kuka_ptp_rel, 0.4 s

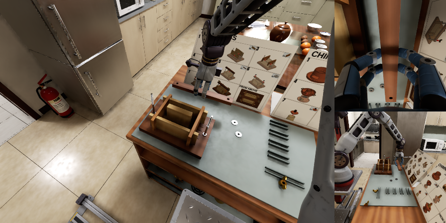R joints -32 34 99 0 47 30, 784 307 97, 1 0 -100, 100 4 1, 26, tips 19 -21 146, 18 21 146, -18 20 146, -18 -21 146. Torso joints 368. Base. Camera 294 226 534, 55 29 -78, 47 -88 0

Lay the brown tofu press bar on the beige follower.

PTP_REL {A1 -6.12, A2 -9.75, A3 7.41, A4 0.03, A5 2.64, A6 6.59}
GRIP(10.7)
